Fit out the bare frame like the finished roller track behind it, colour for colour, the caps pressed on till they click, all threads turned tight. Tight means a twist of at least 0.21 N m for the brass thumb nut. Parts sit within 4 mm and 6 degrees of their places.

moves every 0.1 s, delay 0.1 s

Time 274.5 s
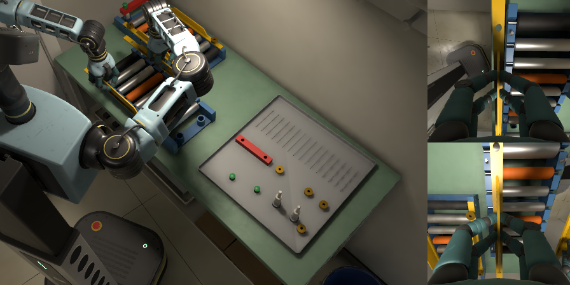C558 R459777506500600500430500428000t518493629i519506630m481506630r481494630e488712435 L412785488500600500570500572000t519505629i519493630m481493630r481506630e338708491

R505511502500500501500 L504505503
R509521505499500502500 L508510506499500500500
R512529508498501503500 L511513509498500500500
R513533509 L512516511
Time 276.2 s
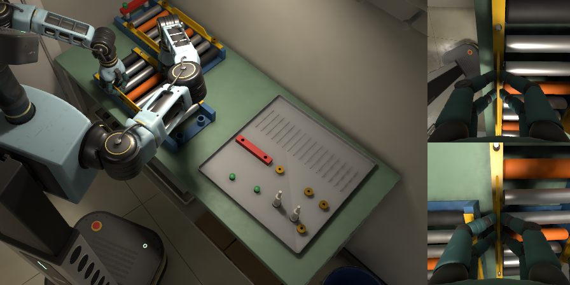C558 R464797510496600497430495429000t518493629i519506630m481506630r481494630e484725439 L417797493500600498571501571000t519505629i519493630m481493630r481506630e345716492

Rt500516491i500471479m500471480r500528481 L499500499500500500500t500484491i500529480m500529480r500472481
Rt500501500i500500499m500501500r500500501 L499499499t500499500i500500501m500500501r500501500
Rt500498500i500502500m500502500r500498500 Lt500502500i500498500m500498500r500502500
R500497499t500498500i500502500m500502500r500497500 L500498499t500503500i500497500m500497500r500503500
R500493499 L500494499
R500486499i500499499m500499499r500500499e499492502 L500486500500498500500t500499499i500501499m500501499r500499499
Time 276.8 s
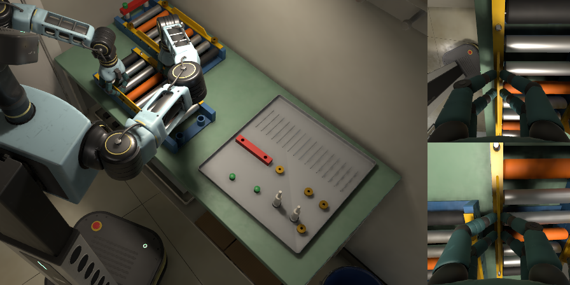C558 R464797510496600497430495429002t518491630i519509631m481510631r481491631e484725439 L417797493500600498571502571002t519508630i519490631m481490631r481509631e345716492

R501478497500497500500t500495501i500507500m500506500r500496500e502486499 L501478501500492500500t500505500i500496500m500496500r500505500
R504474494501493499500t500493501m500507500r500495500 L503473504500483501500t500506501i500495500m500495500r500506500
R515477485502479499500t500495501r500495501 L508477509500466501500i500495501r500506501
R525485477502466498500m500503500 L513485515501449501500t500503501
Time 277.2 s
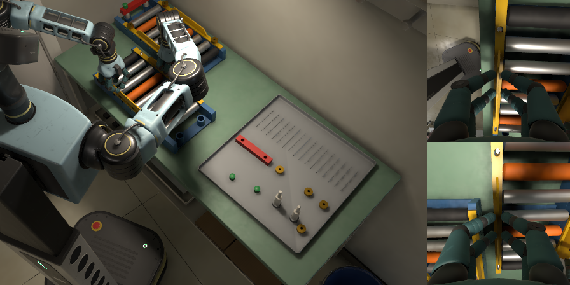C558 R465792510497600498431496427011t518486630i519513631m481513631r481488630e485721438 L417792494500600498565502576009t519512630i519487630m481487630r481512630e344713492

R530492473502459498500 L517492519501435501500
R529496475502462498500r500498500 L519497521501427501500
R519498482501473498500 L520499521501423501500t500501500r500501500e524499495
Rr500499500 L519500522501422501500e526499494
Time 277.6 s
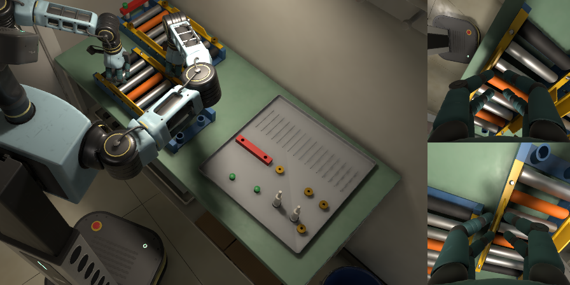C558 R473788503499600500464499407016t518484631i519516631m481516631r481485631e495718431 L422788499500600498508502600014t519515631i519485631m481485630r481515631e349712491

L519499523501422500500
R500500498500499500500 L518499523501423500500
L516499520501431500500
L513499516501443500500
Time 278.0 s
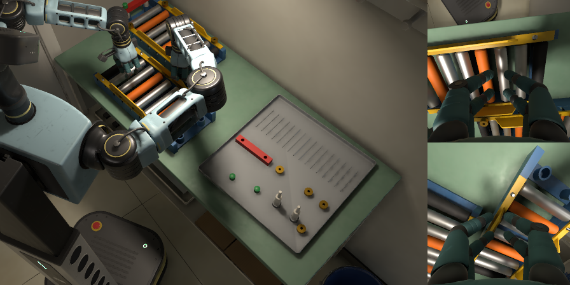C558 R476788501500600500476500403016t518484631i519516631m481516631r481484631e497718428 L428788507500600499430501572015t519516631i519485631m481485630r481516631e357712489

R499499499 L509499510501461500500
L504499505501478500500
L501499502
hold
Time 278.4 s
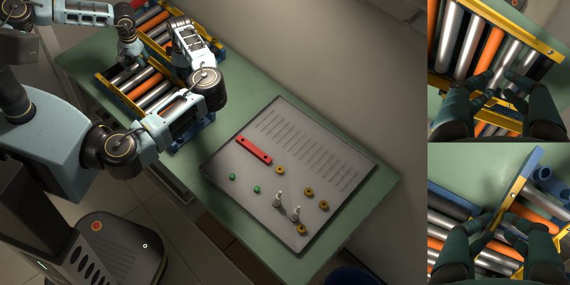C558 R476788501500600500475500403016t518484631i519516631m481516631r481484631e497718428 L432788511500600499404500528015t519516631i519485631m481485630r481516631e362712488

hold
hold
hold
B500495496
B500487488
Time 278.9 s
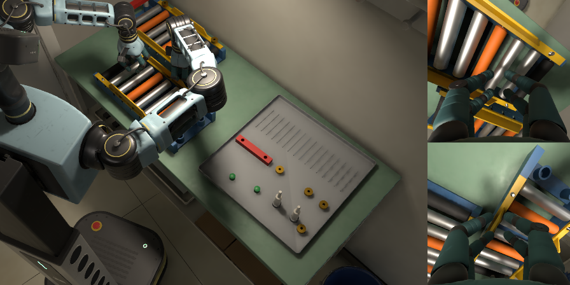C558 R476788501500600500475500403016t518484631i519516631m481516631r481484631e497718428 L432788511500600500403500525015t519516631i519485631m481485630r481516631e362712488

B500476479
B500467471
B500459464
B499452458
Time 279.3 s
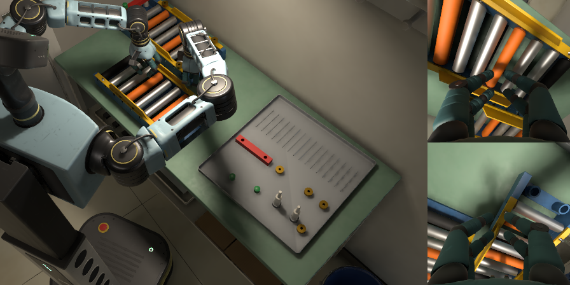C558 R489788493500600500470500405016t518484631i519516631m481516631r481484631e508718419 L447788506500600499405500530015t519516631i519485631m481485630r481516631e376712486

B499445453
B498441448
B498438445
B498436444
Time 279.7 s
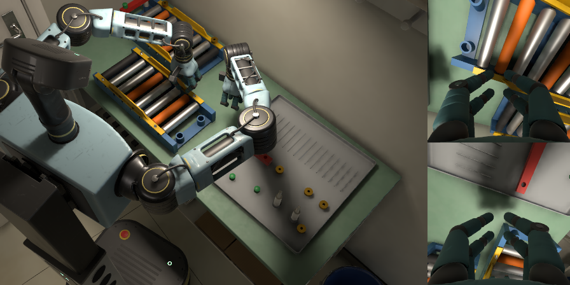C558 R523788469500600500457500410016t518484631i519516631m481516631r481484631e531718393 L483788487500600500410500543015t519516631i519485631m481485630r481516631e410712477

B498436444
B498438445
B498441447
B498445452
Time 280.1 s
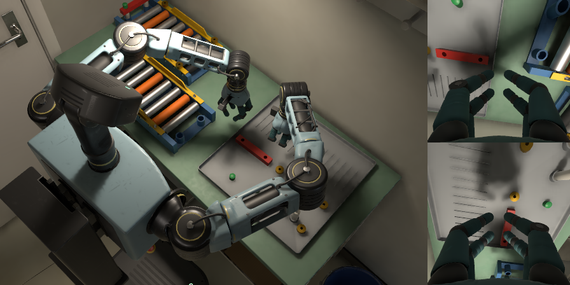C558 R560788433500600500443500418016t518484631i519516631m481516631r481484631e555718357 L523788458499600500418500557015t519516631i519485631m481485630r481516631e449712461

B499451457
L497499501500499499500 B500459464
L497500501 B500467471
L497500502 B500476479
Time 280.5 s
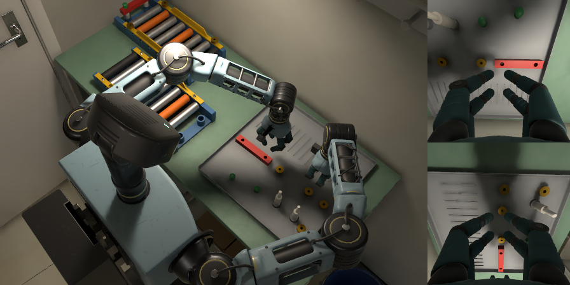C558 R584788401500600500433500426016t518484631i519516631m481516631r481484631e569718327 L551788431499600500426500567015t519516631i519485631m481485630r481516631e477712443

B500486487
hold
hold
R498499501
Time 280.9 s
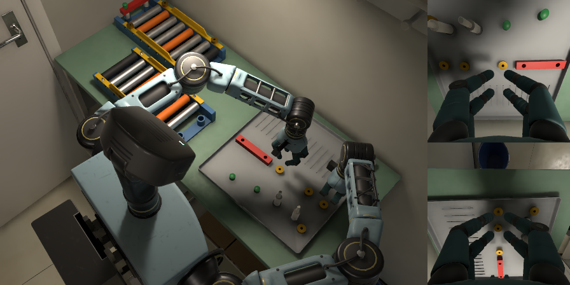C558 R591788390500600500430500429016t518484631i519516631m481516631r481484631e573718317 L559788421500600500428500570015t519516631i519485631m481485630r481516631e486712437

hold
hold
hold
hold
